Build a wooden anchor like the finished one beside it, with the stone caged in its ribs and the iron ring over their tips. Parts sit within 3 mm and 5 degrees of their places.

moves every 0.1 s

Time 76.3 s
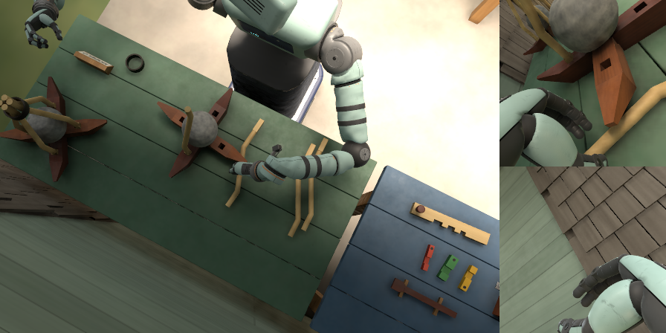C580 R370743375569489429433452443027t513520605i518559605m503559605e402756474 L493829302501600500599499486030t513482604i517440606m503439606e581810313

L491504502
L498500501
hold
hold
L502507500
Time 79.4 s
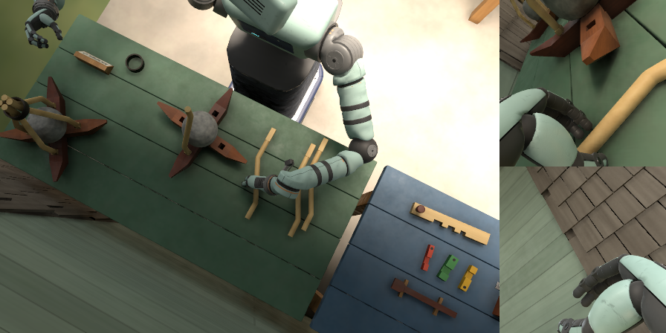C580 R370743375569489429434452443027t513520605i518559605m503559605e402756474 L503840292500600500599500487029t513481605i518439605m503439605e589815317

L502499502
L503498508
L503496515
L503496518t499501500
L503497516
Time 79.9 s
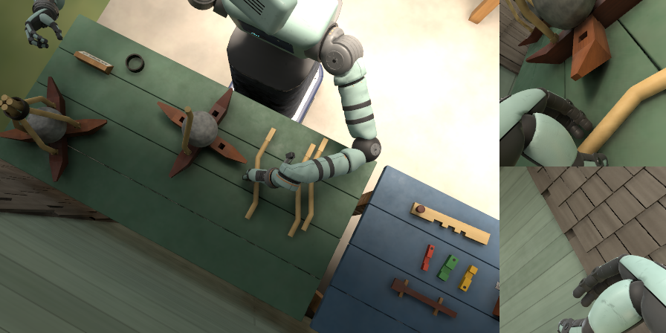C580 R370743375569489429434452443027t513520605i518559605m503559605e402756474 L504839299500600500599500487030t513482605i518439605m503439605e592814318

L503498510
hold
hold
hold
hold
L500500501500496500500
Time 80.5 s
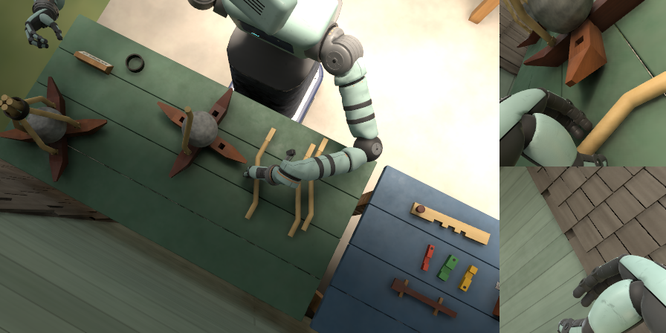C580 R370743375569489429434452443027t513520605i518559605m503559605e402756474 L505839300500600500599500488030t512482605i518439605m503439605e593814318

L500501501500492500500t500497500i500502500m501503500
L500501500500494501500t500495500i500505500m501505500
L501501500t500495500m500505500
Lt500495500i500505500m500505500
L501499501500500500500t500496500i500505500m500505500
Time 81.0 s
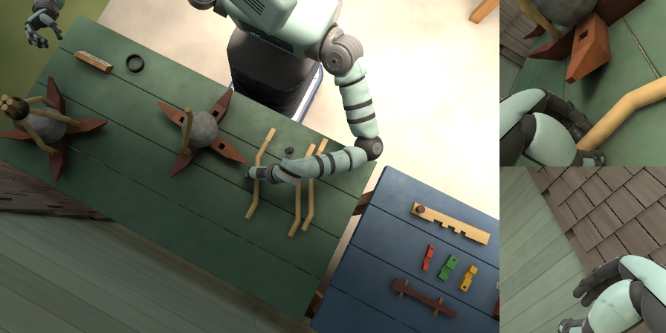C580 R370743375569489429434452443027t513520605i518559605m503559605e402756474 L504840300500600500600500494019t513477605i518445605m503445605e594815319

Lt500496500i500505500m500505500
Lt500496500i500505500m500505500
Lt500501500m499500500
Lt500495498i500502499m500501499
Lt501491497i499504498m500502498
Lt501487496i499505497m501503498
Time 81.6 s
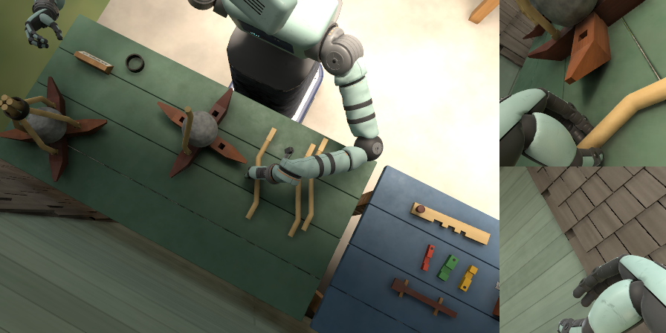C580 R370743375569489429433452443027t513520605i518559605m503559605e402756474 L504840300500600500600500494014t513475604i518448605m503448605e594815319

L501496500t501489497i499506498
L501485500
L500474501e496488493
L499467503500500501500e495486492
L496462504499499503500
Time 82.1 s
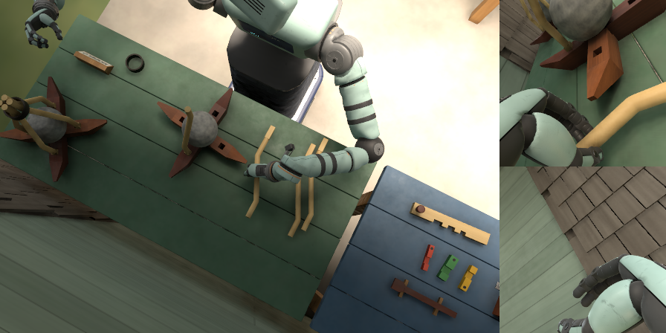C580 R370743375569489429433452443027t513520605i518559605m503559605e402756474 L504828301499600500600501495013t513474604i517448605m504448605e593810317

L487460509497498507500
L480459514496498512500
L478457515496498514500
L478454515496497514500e484496494
L480452514495497514500e482494493
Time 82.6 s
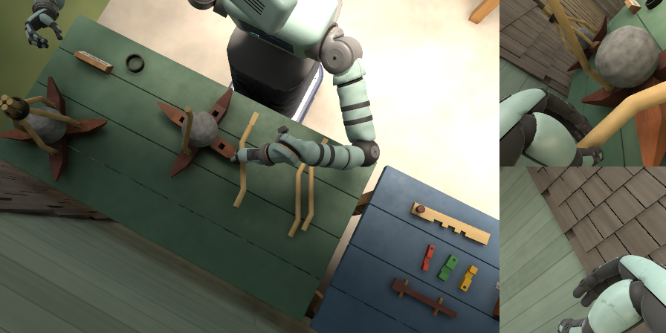C580 R370743375569489429433452443027t513520605i518559605m503559605e402756474 L491805307477597491597523499013t513474604i517448605m504448605e588805313

L482451513495497513500e481490492
L482451513495497512500
L483451513495497511500
L484451512495498510500
L484450512494498510500e474479493
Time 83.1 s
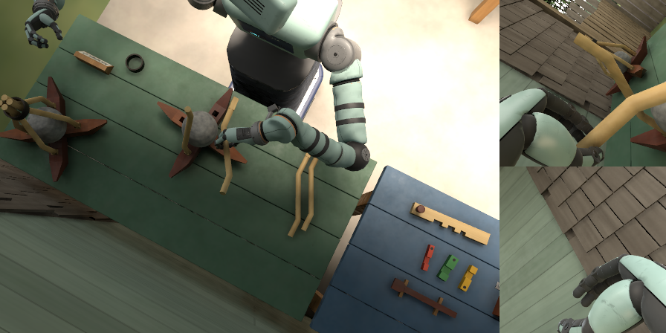C580 R370743375569489429433452443027t513520605i518559605m503559605e402756474 L480778314458589480591542500013t513474604i517448605m504448605e577795308

L484450512494498509500e472478494
L483450512494498508500
L483450512493497508500
L483450512492497507500
L482451513491498506500
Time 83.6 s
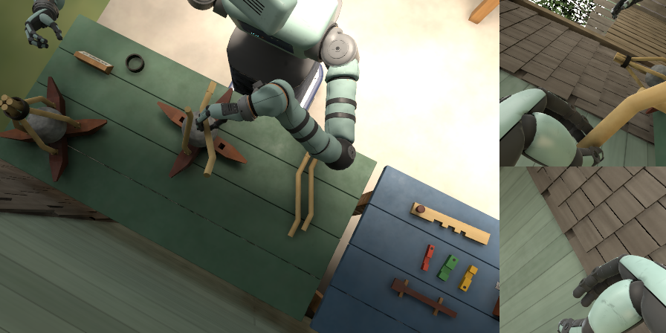C580 R370743375569489429433452443027t513520605i518559605m503559605e402756474 L469750320448579466584554498013t513474604i517448605m504448605e562778306

L480453514490497505500e467470506
L477454516489497504500
L474458518486498502500
L472471518483498499500
L472486518482498497500
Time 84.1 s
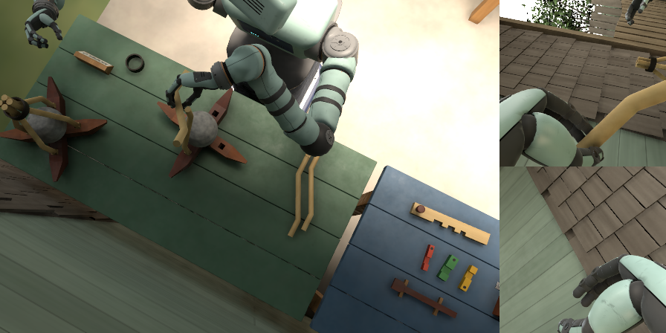C580 R370743375569489429433452443027t513520605i518559605m503559605e402756474 L454730328449566445583554487013t513474604i517448605m504448605e544759312

L474503516482499496500
L475519514483501494500
L477532513483502493500
L479540512484503492500
L481545512485504493500
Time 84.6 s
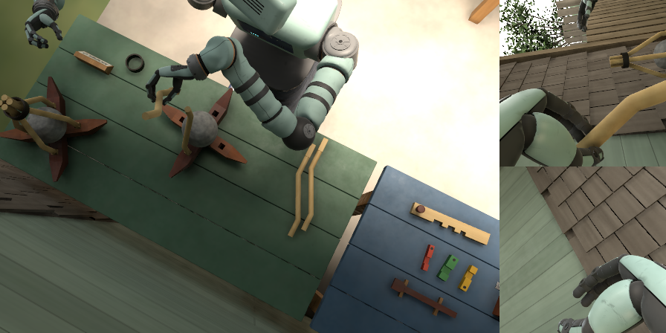C580 R370743375569489429433452443027t513520605i518559605m503559605e402756474 L440745334455551427589535470013t513474604i517448605m504448605e532760316

L483548511486504493500
L484549510486505494500
L485549510487505495500
L486548510487505495500
L487544509488505496500
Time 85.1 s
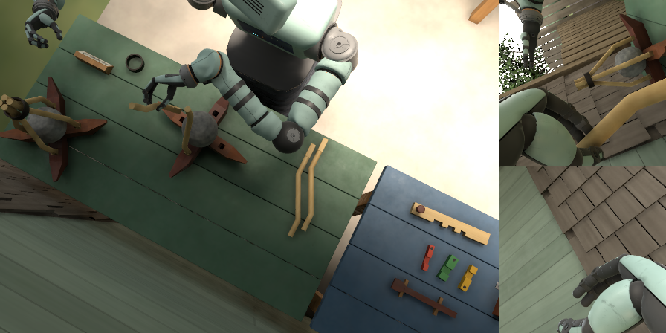C580 R370743375569489429433452443027t513520605i518559605m503559605e402756474 L432770339453537420588518456013t513474604i517448605m504448605e526775317

L492535507491504498500
L498524504495503499500
L501512502
Li500507498m499503500
hold
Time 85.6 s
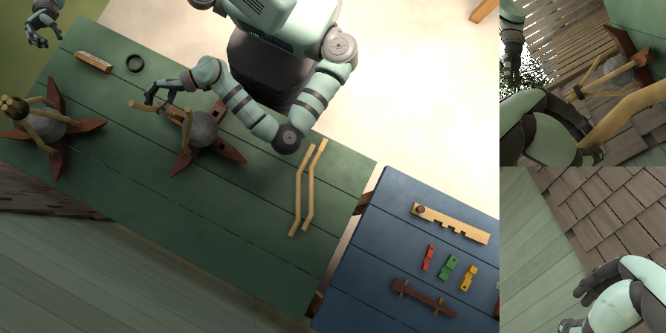C580 R370743375569489429434452443027t513520605i518559605m503559605e402756474 L429782341450531419586512451013t513474604i517448605m504448605e526782318

hold
hold
hold
L502497500
hold
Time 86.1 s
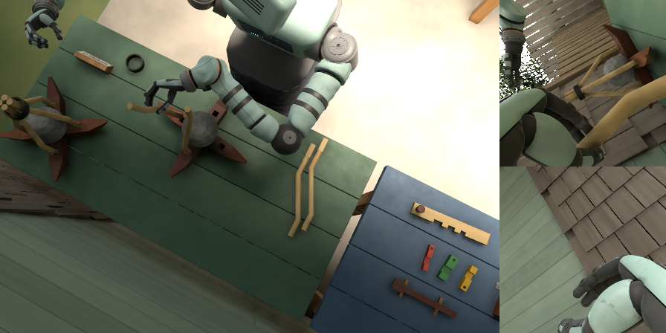C580 R370743375569489429433452443027t513520605i518559605m503559605e402756474 L429782341450531419586512451013t513474604i518448605m503448605e526781318

hold
hold
L502504500500500499500
L502510500500500498500
L502513500
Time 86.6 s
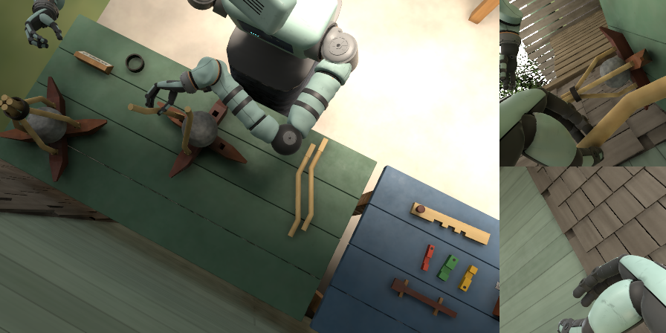C580 R370743375569489429433452443027t513520605i518559605m503559605e402756474 L429784341450532419587510451013t513474604i518448605m503448605e526783318

L502513500499501498500
L502510500
L501508500500500500500
L500505500
L498502500
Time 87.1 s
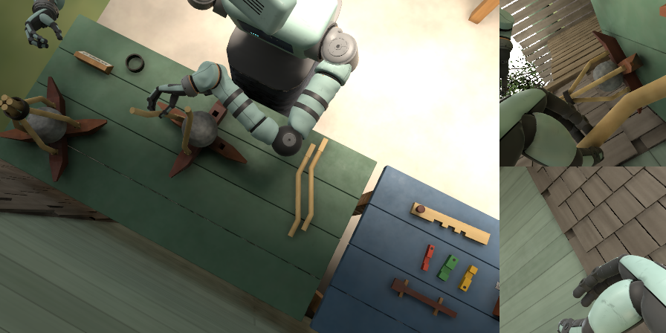C580 R370743375569489429434452443027t513520605i518559605m503559605e402756474 L429790340450532419586509450013t513474604i518448605m503448605e526786317

L497500499
L498499499t499490498
L504497501499500505500
L511496503498500510500
L518496504498500513500
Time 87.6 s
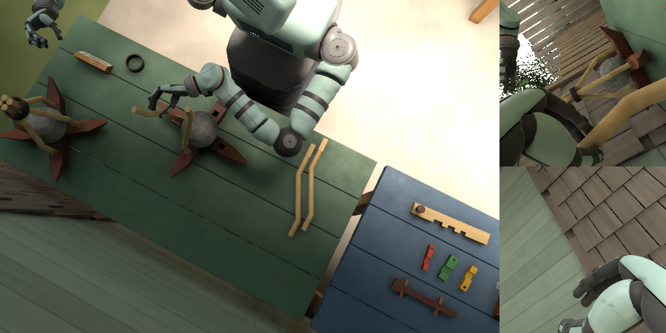C580 R370743375569489429433452443027t513520605i518559605m503559605e402756474 L429790340448527419586515450013t512474605i518448605m503448606e528790317

L522496505497500515500e515520496
L523498505497500515500e516521496
L524499505497500515500e517524498
L523502505497500515500e517525499
L522503504497500513500e516521500
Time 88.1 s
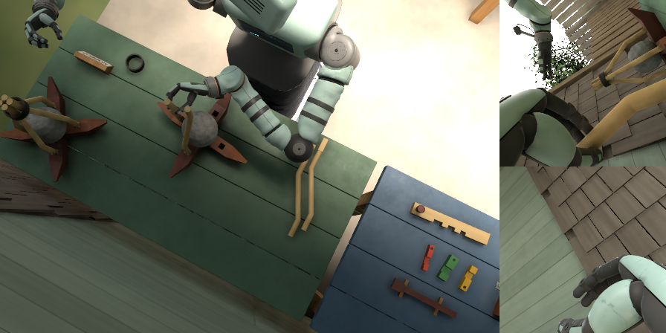C580 R370743375569489429434452443027t513520605i518559605m503559605e402756474 L443789343443506418577537448013t511474605i517448605m503448606e537802316

L516503503498500509500t502490497i500506498e511515500
L509503502e506509501
L504503501500499501500e503504501
Le501501500
hold
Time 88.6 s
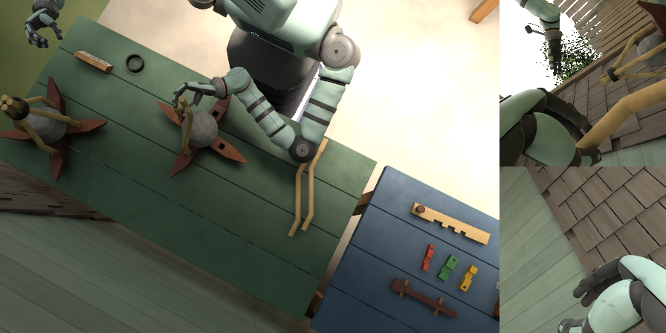C580 R370743375569489429433452443027t513520605i518559605m503559605e402756474 L446790344443501418575542448013t510473604i518448605m503447606e540807316

hold
L501491500t504492498m501504498
L500483500500500499500
L496483499500500497500
L493488499501500494500
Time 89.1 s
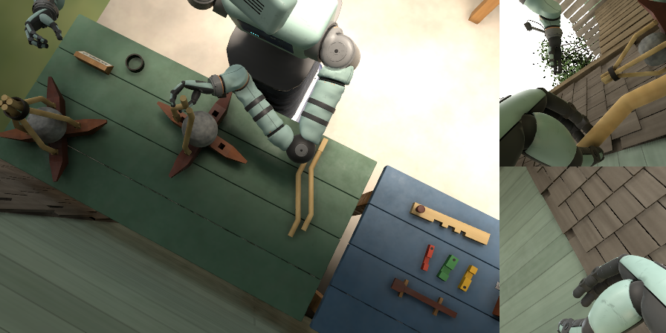C580 R370743375569489429433452443027t513520605i518559605m503559605e402756474 L444785343443504418576539449013t513474605i518448605m503448605e539804315

L491492499501500492500
L490495499502500492500
L490496499502500492500
L491497498501500491500e492483499
L491497498502500491500e492482499
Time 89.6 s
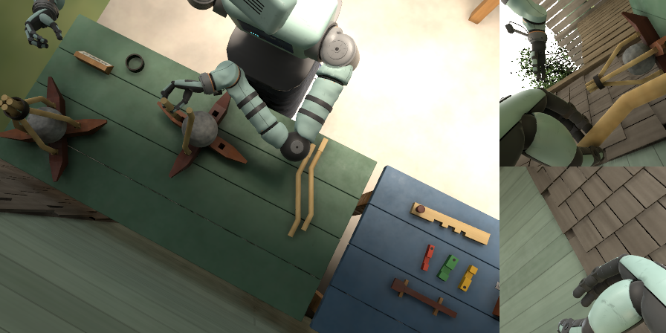C580 R370743375569489429433452443027t513520605i518559605m503559605e402756474 L438784342445515418582527450013t513474605i518448605m504448605e533796315

L490496498502500492500
L490496499501500492500
L490496499501500491500
L490496499502500491500
L490497499502500492500
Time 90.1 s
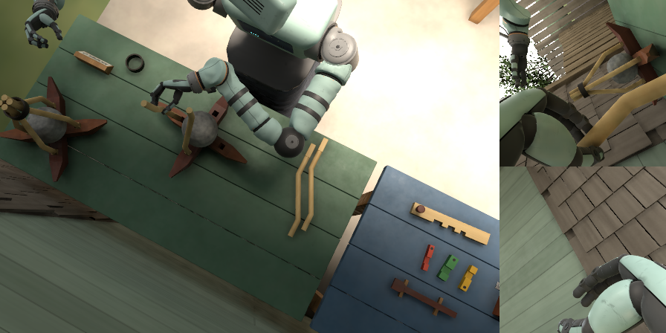C580 R370743375569489429433452443027t513520605i518559605m503559605e402756474 L433784341448526419585516451013t513474605i518448605m504448605e528788317

L491497499502501492500t500490497
L493496499501501493500
L497497500
hold
L502498500501500500500
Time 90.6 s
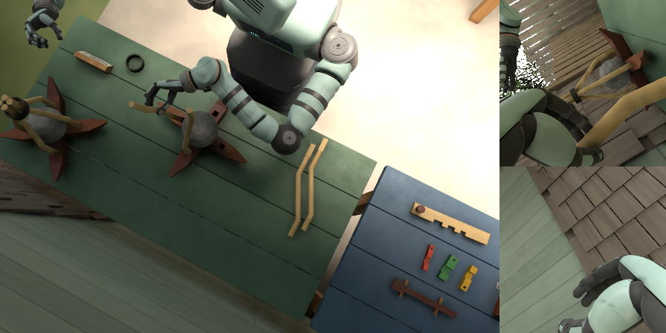C580 R370743375569489429433452443027t513520605i518559605m503559605e402756474 L429783341450532419586509450013t513474605i518448605m504448605e526783318

L502498500
hold
hold
hold
hold
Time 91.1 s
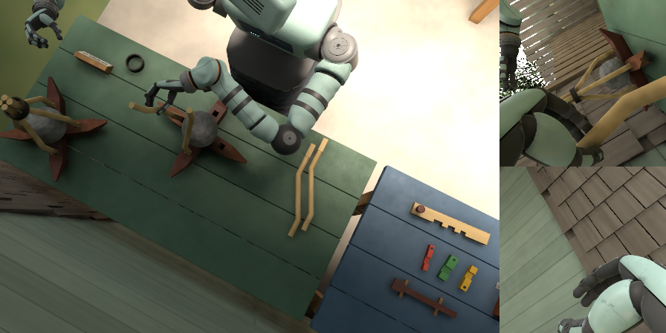C580 R370743375569489429433452443027t513520605i518559605m503559605e402756474 L429783341450533420586509450013t513474605i518448605m504448605e526783318

L502499501
hold
hold
hold
L501508501500497496500
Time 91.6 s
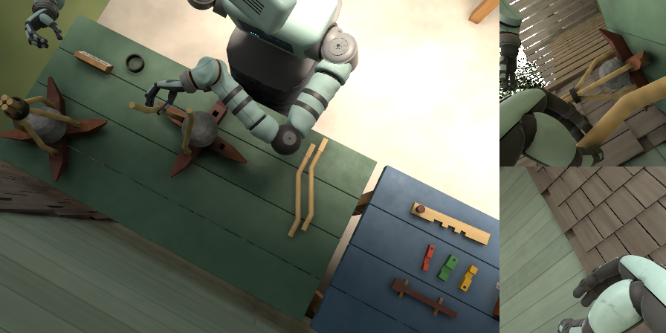C580 R370743375569489429434452443027t513520605i518559605m503559605e402756474 L429784341451533419587508451013t513474605i518448605m504448605e526783318

L501517500501495493500
L501515500
L501509501500499499500
L500505500
L499502499
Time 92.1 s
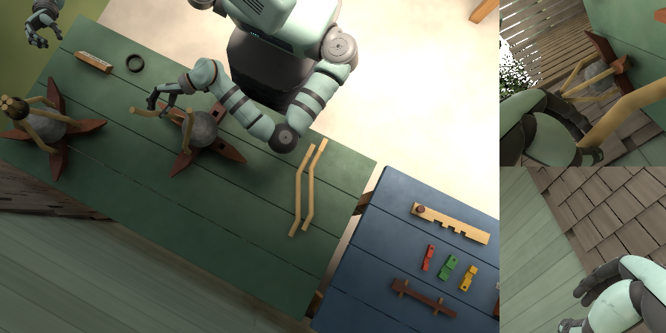C580 R370743375569489429433452443027t513520605i518559605m503559605e402756474 L429791341456536418589504454013t513474605i518448605m504448605e524786319

L497500499
L497499499
L504497501499500505500
L512496503498500510500e509509495
L518496504498500513500
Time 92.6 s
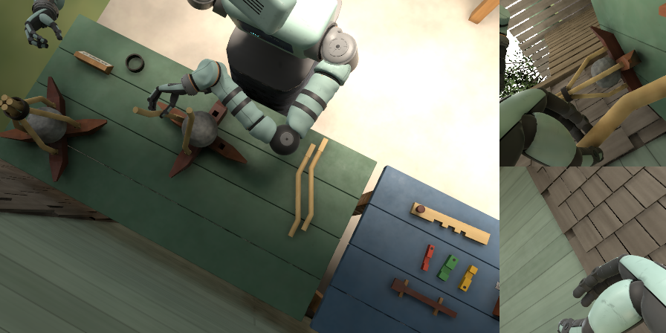C580 R370743375569489429434452443027t513520605i518559605m503559605e402756474 L430791341453530417588512454013t512474604i518448605m504448605e525788319

L521496505497500515500t502490497
L523497505497500515500
L524499505497500515500
L523501505497500515500
L521502504497500513500
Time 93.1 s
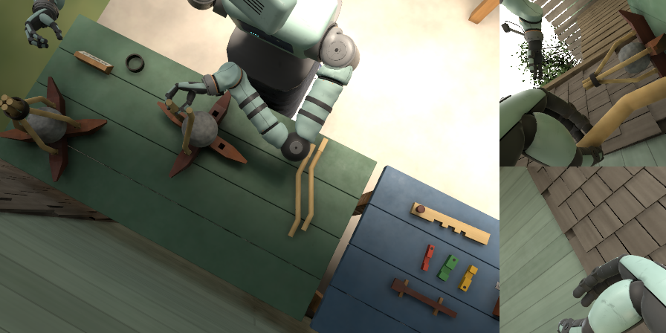C580 R370743375569489429434452443027t513520605i518559605m503559605e402756474 L442790343447512416581533453013t513474604i518448605m504448605e534800316

L516502503498500509500
L510502502
L505501501500499502500
hold
hold
